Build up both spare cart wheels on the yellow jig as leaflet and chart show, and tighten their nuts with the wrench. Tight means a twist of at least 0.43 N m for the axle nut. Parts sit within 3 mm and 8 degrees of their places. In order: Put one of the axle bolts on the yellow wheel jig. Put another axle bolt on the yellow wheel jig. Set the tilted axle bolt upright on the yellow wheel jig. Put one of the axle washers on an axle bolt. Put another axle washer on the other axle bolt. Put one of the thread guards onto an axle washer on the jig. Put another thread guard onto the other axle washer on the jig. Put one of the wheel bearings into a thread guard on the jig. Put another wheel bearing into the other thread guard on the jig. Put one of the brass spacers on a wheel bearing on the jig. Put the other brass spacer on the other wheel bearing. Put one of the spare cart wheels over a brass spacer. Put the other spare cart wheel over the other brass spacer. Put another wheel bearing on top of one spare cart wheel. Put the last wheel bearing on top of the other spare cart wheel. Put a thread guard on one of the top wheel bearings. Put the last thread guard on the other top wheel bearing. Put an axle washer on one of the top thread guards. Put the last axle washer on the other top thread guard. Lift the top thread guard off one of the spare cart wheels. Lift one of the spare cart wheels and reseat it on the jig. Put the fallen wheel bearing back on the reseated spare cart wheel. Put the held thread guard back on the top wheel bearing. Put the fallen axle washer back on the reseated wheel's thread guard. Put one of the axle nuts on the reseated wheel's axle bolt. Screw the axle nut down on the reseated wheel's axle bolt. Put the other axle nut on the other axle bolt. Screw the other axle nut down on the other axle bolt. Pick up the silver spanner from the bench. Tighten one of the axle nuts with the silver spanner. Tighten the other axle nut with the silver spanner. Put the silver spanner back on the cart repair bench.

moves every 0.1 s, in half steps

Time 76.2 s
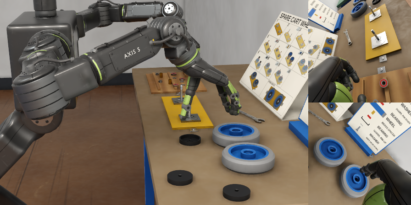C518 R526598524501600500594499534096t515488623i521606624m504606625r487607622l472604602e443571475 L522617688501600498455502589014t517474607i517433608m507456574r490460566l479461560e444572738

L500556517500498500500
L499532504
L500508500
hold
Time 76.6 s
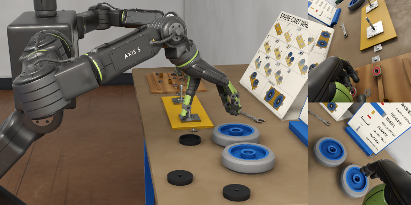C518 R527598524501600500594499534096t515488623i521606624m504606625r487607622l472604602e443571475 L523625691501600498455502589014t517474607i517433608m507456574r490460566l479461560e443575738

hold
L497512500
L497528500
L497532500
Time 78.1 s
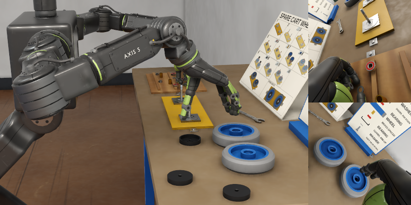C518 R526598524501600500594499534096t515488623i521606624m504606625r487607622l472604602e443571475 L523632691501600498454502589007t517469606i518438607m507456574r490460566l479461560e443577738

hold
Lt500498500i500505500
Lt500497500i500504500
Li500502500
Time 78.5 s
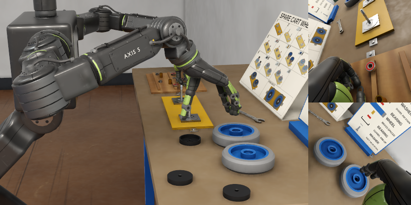C518 R526598524501600500594499534096t515488623i521606624m504606625r487607622l472604602e443571475 L523632690501600498454502589004t517468607i518442608m507456574r490460566l479461560e443577738

Lt501499499l500500499
Lt501497498i501503498m500500497r500500497l500500497
hold
L499494502t500496498i501505498m500500497r500500497l501500497
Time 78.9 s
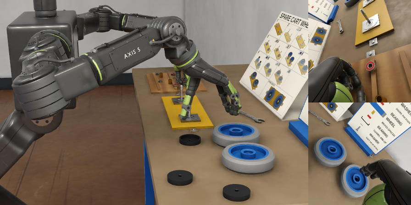C518 R527598524501600500594499534096t515488623i521606624m504606625r487607622l472604602e443571475 L522632691501600498454502589003t518467606i519441608m507456571r490460563l479461557e443577738

L497488500m500500497r500500497l501499497
L500482500
L498482499m500500497r500500497l500500498
L498488499m500500497l500499498
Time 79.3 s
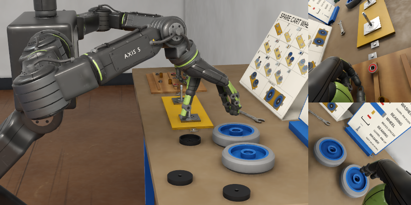C518 R527598524501600500594499534096t515488623i521606624m504606625r487607622l472604602e443571475 L522629690501600498455502589003t518467607i519442608m507456568r491460560l479460554e443576738

hold
L499498502m500500497r499499499l500499499
hold
L499492502
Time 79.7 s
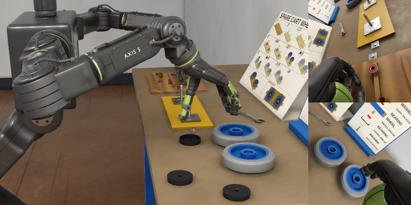C518 R527598524501600500594499534096t515488623i521606624m504606625r487607622l472604602e443571475 L522629691501600498455502589003t518467607i519442608m507456564r490459559l479459553e443576738

L498466496m500499500r500499499
L498436489e502480501
L495422466e505474496
L493424440e518474493
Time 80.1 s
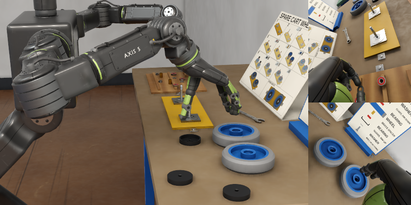C518 R527598524501600500594499534096t515488623i521606624m504606625r487607622l472604602e443571475 L522616685501600498454502589004t518467607i519442608m507455565r490458558l479459553e443572738

L491446416
L490470400
L489488392
L490496390
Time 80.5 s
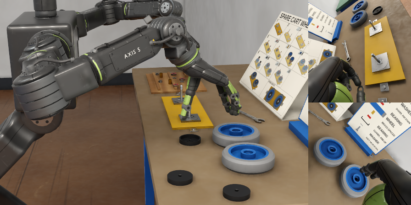C518 R527598524501600500594499534096t515488623i521606624m504606625r487607622l472604602e443571475 L520610663501600499455502589004t518467607i519442608m507455565r490458558l479459553e451569735

L489500392e554482471
L488500396e554480468
L491506416e548488469
L493514442e535500477
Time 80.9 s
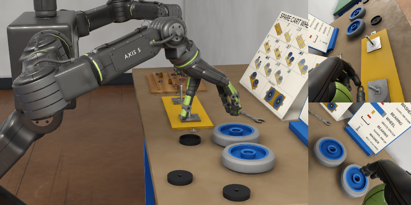C518 R527598523501600500594499534096t515488623i521606624m504606625r487607622l472604602e443571475 L518612643501600499455501589004t518467607i519442608m507455565r490458558l479459553e463566728

L495510474
hold
hold
hold
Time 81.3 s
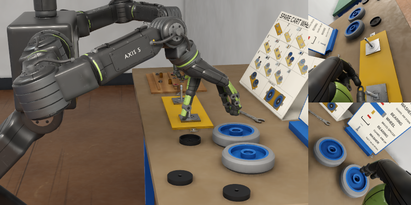C518 R527598524501600500594499534096t515488623i521606624m504606625r487607622l472604602e443571475 L518613641501600498455502589004t518467607i519442608m507455565r490458558l479459553e465566727

L497498500
hold
L499506502
L499522502
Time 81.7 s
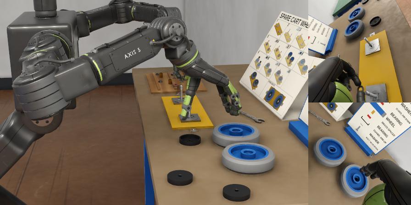C518 R527598523501600500594499534096t515488623i521606624m504606625r487607622l472604602e443571475 L518614641501600498455502589004t518467607i519442608m507455565r490458558l479459553e465567727

L499528502
L499524502
L499522502
L498526503
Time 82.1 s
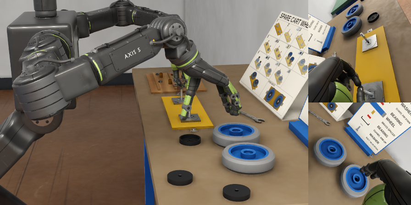C518 R527598524501600500594499534096t515488623i521606624m504606625r487607622l472604602e443571475 L518620641501600498455502589003t518467606i519442608m507455565r490458558l479459553e466569727

L498530503
L497536500
L497536500
L499528502
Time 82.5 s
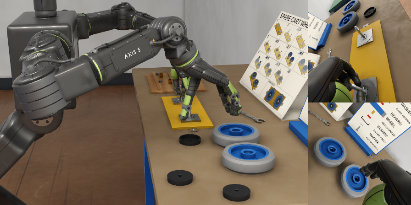C518 R527598524501600500594499534096t515488623i521606624m504606625r487607622l472604602e443571475 L518628641501600498455502589003t518467606i519442608m507455565r490458558l479459553e466574727

L499518502
hold
L497500500
hold
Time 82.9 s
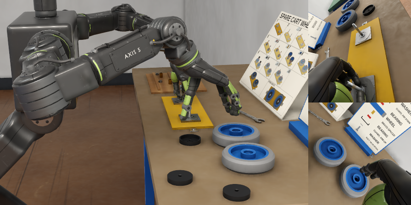C518 R527598524501600500594499534096t515488623i521606624m504606625r487607622l472604602e443571475 L518629641501600498455502589003t518467606i519442608m507455565r490458558l479459553e466574726

hold
hold
Lt500498499
Lt500499500i500501500
Lt500501500i500499500
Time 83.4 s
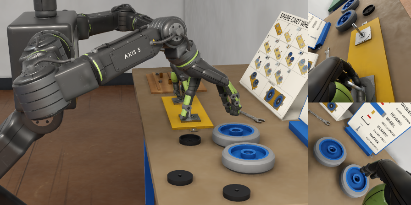C518 R527598524501600500594499534096t515488623i521606624m504606625r487607622l472604602e443571475 L518629641501600498455502589003t518467607i519442608m507455565r490458558l479459553e466574727

Lt500504501i500496500
Lt500506501i500494500
Lt500505500i499492500m500501504r500500502l500501502
Lm500500506
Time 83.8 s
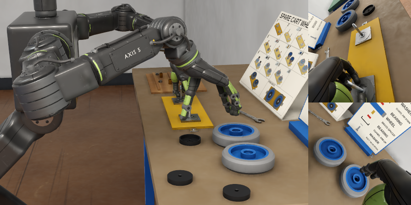C518 R527598524501600500594499534096t515488623i521606624m504606625r487607622l472604602e443571475 L518629641501600498455502589012t518472607i518436608m507455566r490459558l479459553e466574727

Lm500500506r500501506l500501505
L499496502m500501505
L499480502r500501505l501501504
L499460502m500500502r500500502l500500502
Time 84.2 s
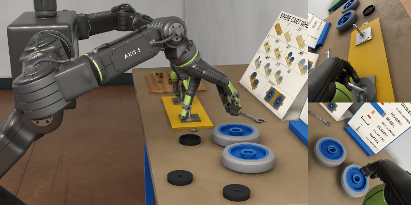C518 R527598524501600500594499534096t515488623i521606624m504606625r487607622l472604602e443571475 L518628641501600498455502589013t518473607i518433608m507457573r490460564l479461558e466573727

L498446503r500500502e496470502
L499442502r500500501l500500501e497468500
L497448500e498476499
L497462500e501488498
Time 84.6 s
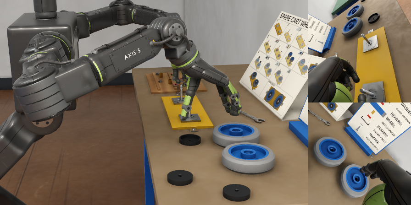C518 R527598523501600500594499534096t515488623i521606624m504606625r487607622l472604602e443572475 L518617641501600498455502589014t518473607i518433608m507456574r490460566l478461560e465568727

L499478502
hold
hold
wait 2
Lt500502504i499496506m499501505
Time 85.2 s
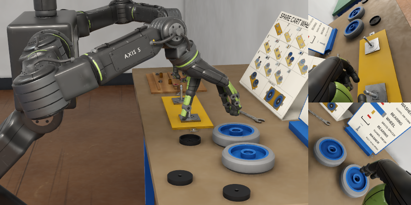C518 R527598524501600500594499534096t515488623i521606624m504606625r487607622l472604602e443571475 L518614641501600498455502589014t518473607i518433608m507456574r490460566l478461560e466567727

Lt500512513i500484515m498495523
Lt499526517i503471516m498472544
Lt500530512i505472509m501448543
Lt500525504i504483501m502448526
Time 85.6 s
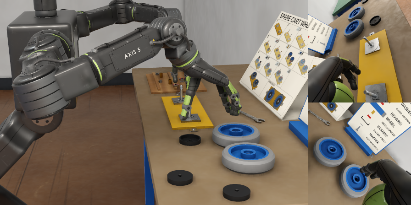C518 R527598524501600500594499534096t515488623i521606624m504606625r487607622l472604602e443571475 L518614641501600498455502589067t517498624i520402626m506431619r490460566l478461560e466567727

Lt498513499i504492498m501464506
Lt498506498m500483500
hold
hold
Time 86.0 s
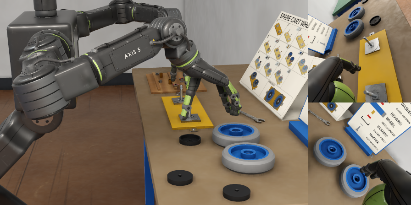C518 R527598524501600500594499534096t515488623i521606624m504606625r487607622l472604602e443571475 L518614641501600498455502589096t516511623i524398626m506394626r490460566l478461560e466567727

L500470507500498500500t499487501i500507500m500510500
L505446516500496500500t499484502i500509500m500512500
L519450544500488500500t500491501i500509500m500511500
L530468573500478500500t500495500i500502499m500504500
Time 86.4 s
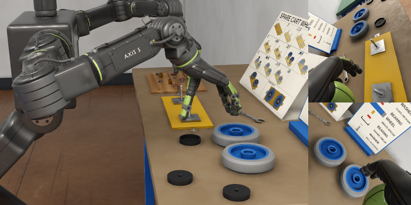C518 R527598523501600500594499534096t515488623i521606624m504606625r487607622l472604602e443571475 L520606645501600498451502587077t515498625i524407626m506405626r490460566l478461560e463565728

L538486589500474500500i500503500m500505500
L540494593500474500500i500499500m500501500e468502519
L540498593502474501500t500489500i500504500m500505499r500500499l500500499e470498517
L541498591502474501500t500499500i500502500m500502500r499500500l501500500
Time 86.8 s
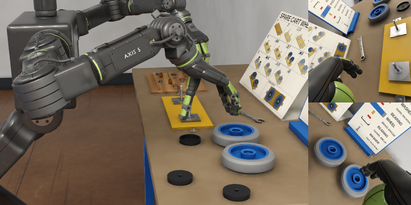C518 R527598524501600500594499534096t515488623i521606624m504606625r487607622l472604602e443571475 L529604665501600499434501575070t515494624i524409626m506409625r490460566l478461560e456565732

L541498589500474500500t500492500i500504500m500505500r500500499l500500499
L541498591501472498500t500505500i500500499m501500500r500500501l501500500
L541498591503472500500i500499500m500499500
L541498591502474501500l500500501
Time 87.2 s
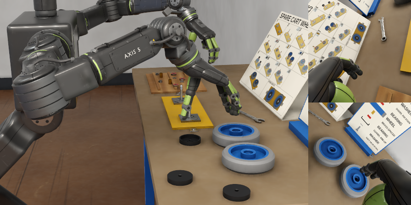C518 R527598524501600500594499534096t515488623i521606624m504606625r487607622l472604602e443571475 L539604685500600499420501560067t515493625i524411625m506411625r490460566l479461559e453566734

L541498591500474500500e497496500
L540500590501474498500
L540504590501474498500r500500499
L539516585502474501500
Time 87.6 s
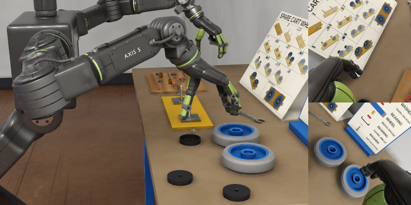C518 R527598524501600500594499534096t515488623i521606624m504606625r487607622l472604602e443571475 L548605705500600499410501543070t515495624i524410626m506411625r490460567l478461560e454566733

L533540573502478501500
L526562555501484498500
L513564532501490498500
L503552512
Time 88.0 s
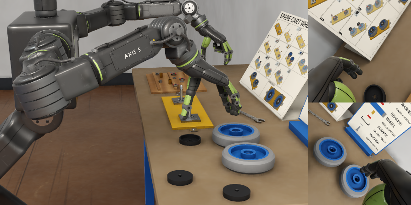C518 R527598524501600500594499534096t515488623i521606624m504606625r487607622l472604602e443571475 L554616717500600499405500531070t515496624i524410626m506411625r490460566l478461560e457570732

L498530503501498498500
L497508500
L498498499
hold
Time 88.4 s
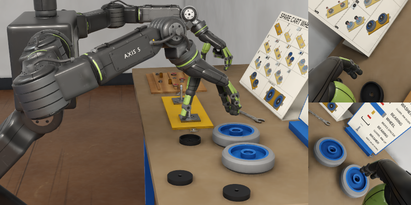C518 R527598524501600500594499534096t515488623i521606624m504606625r487607622l472604602e443571475 L554621718500600500405500531070t515496624i524410626m506411625r490460566l478461560e457572733

L498500499
L498512499e501496498
L497526500
L499530502
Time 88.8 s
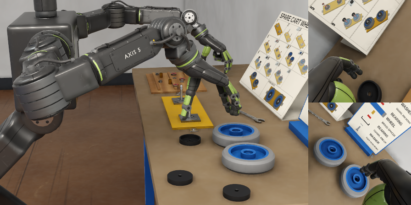C518 R527598524501600500594499534096t515488623i521606624m504606625r487607622l472604602e443572475 L555625718500600500405500531070t515496624i524410626m506411625r490460566l478461560e457572732

L497528500
L498522499
L498514499
L497506500
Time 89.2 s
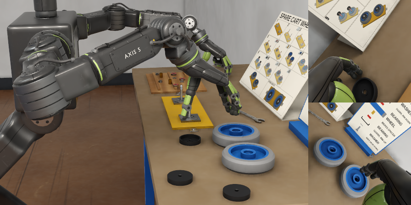C518 R527598524501600500594499534096t515488623i521606624m504606625r487607622l472604602e443571475 L555629718500600500405500531070t515496624i524410626m506411625r490460566l478461560e457574732

L497500500
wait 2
Lt500495500i500504500m500505500
hold
Lt500495500i500504500m500505500
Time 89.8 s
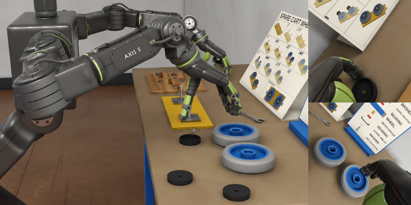C518 R527598524501600500594499534096t515488623i521606624m504606625r487607622l472604602e443572475 L555630718500600500405500531064t515492624i524413626m506414625r490460566l478461560e457574732

Lt500496500i500504500m500505500
Lt500496500i500504500m500505500
Lt500496500i500504500m500505500
Lt500496500i500505500m500505500
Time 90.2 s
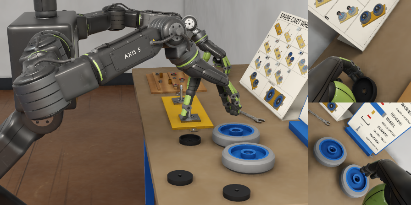C518 R527598524501600500594499534096t515488623i521606624m504606625r487607622l472604602e443571475 L555630718500600500405500531055t515488624i524418626m506420626r490460566l478461560e457574732

Lt500501500m501500500
Li500501500
Lt500495499i500501499m500503499l500500499
Lt500488499i500503499m500506499r500500497l501500497
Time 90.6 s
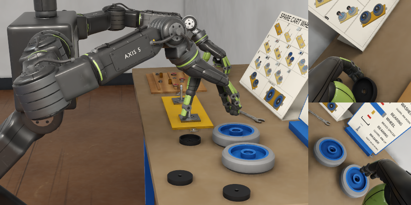C518 R527598524501600500594499534096t515488623i521606624m504606625r487607622l472604602e443571475 L555630718500600500405500531054t515489624i524420625m506420625r490460566l478461559e457574732

Lt501485499i499506500m500507499
L498494499t501487499i499506500r500500497l501499497
L498488499t501487499i499507500m500509499r500500497l501499497
L497484500
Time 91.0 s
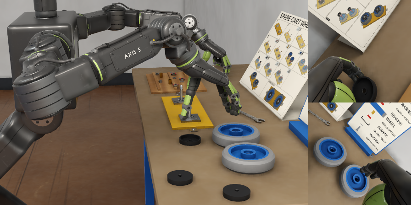C518 R527598524501600500594499534096t515488623i521606624m504606625r487607622l472604602e443571475 L555628717500600500405500531052t516487624i524420626m507421626r490460561l479460555e457574732

L497484500r500500497l500500498
L497488500
Lt500486498m499507498r500499497l500500498
L499496502
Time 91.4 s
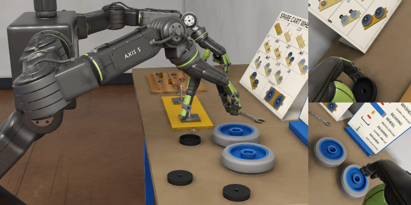C518 R527598524501600500594499534096t515488623i521606624m504606625r487607622l472604602e443572475 L554627718500600500405500531052t515488624i523421626m506421626r490460558l479460553e457573732

hold
Lr500499498l500499499
hold
hold
L497496498r499499499l500499499
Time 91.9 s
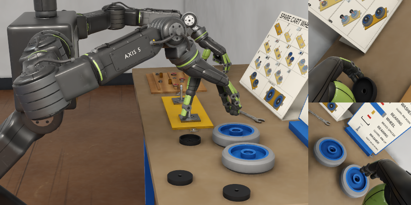C518 R527598524501600500594499534096t515488623i521606624m504606625r487607622l472604602e443571475 L555626718500600500405500531052t515487624i523421626m506421626r490458556l478459552e457573732

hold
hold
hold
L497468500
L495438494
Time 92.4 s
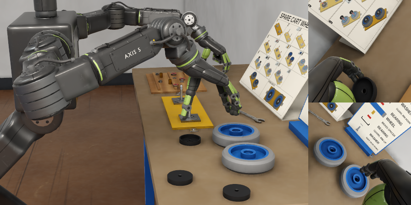C518 R527598524501600500594499534096t515488623i521606624m504606625r487607622l472604602e443572475 L554624717500600500405500531052t515487624i523421626m506421626r490458556l478458551e456573733

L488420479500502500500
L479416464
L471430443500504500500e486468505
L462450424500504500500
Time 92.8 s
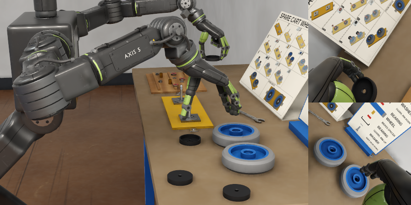C518 R527598524501600500594499534096t515488623i521606624m504606625r487607622l472604602e443571475 L551608710501600500405501532052t515487624i523421626m506421626r490458556l478458551e454567733

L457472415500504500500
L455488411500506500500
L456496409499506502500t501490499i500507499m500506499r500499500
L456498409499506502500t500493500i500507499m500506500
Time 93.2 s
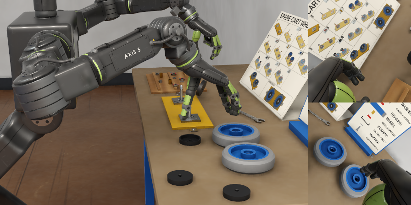C518 R527598524501600500594499534096t515488623i521606624m504606625r487607622l472604602e443571475 L541604690501600500407500536030t516473623i523428625m506429624r490458556l478458551e451565734

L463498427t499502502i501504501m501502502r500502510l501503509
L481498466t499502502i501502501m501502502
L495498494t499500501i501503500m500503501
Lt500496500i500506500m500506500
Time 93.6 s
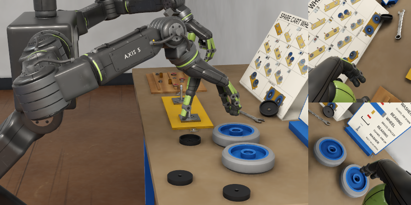C518 R527598524501600500594499534096t515488623i521606624m504606625r487607622l472604602e443571475 L536604680500600500407500537025t515473624i524433626m506433626r490460565l479461560e452564734

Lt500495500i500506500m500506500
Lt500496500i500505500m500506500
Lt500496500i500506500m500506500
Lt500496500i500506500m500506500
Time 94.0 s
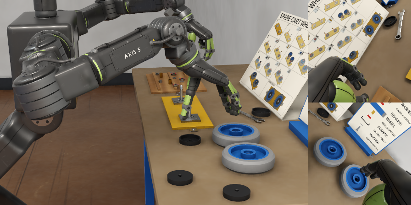C518 R527598524501600500594499534096t515488623i521606624m504606625r487607622l472604602e443571475 L536604681500600500407500537012t515467624i524440626m506441626r490460566l479461560e452564734

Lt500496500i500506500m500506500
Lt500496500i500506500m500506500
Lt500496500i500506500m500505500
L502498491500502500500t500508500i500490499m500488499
